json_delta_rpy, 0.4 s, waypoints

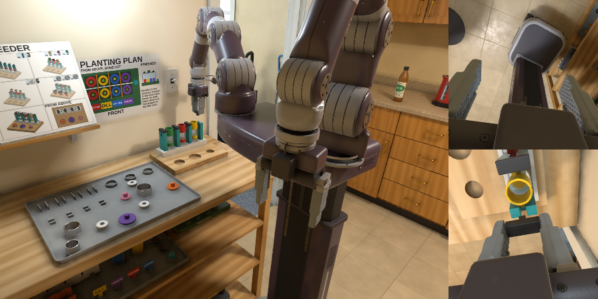R -79 -653 1079, 0 -1 -100, 12 -99 1, 39. L 284 256 1213, -1 0 -100, 29 -96 0, 94. Base. Camera 651 559 1538, -54 -73 -42, -81 58 3

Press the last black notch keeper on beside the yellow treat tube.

{"right": {"position": {"x": -7.3, "y": -0.5, "z": -1.2}, "rotation": {"roll": 0.0, "pitch": -0.4, "yaw": -0.1}, "grip": 0.31}, "left": {"position": {"x": -7.6, "y": -0.7, "z": 2.1}, "rotation": {"roll": 0.0, "pitch": -0.3, "yaw": 0.0}}, "base": {"forward": -0.5, "left": 0.0, "turn_left": 0.0}}
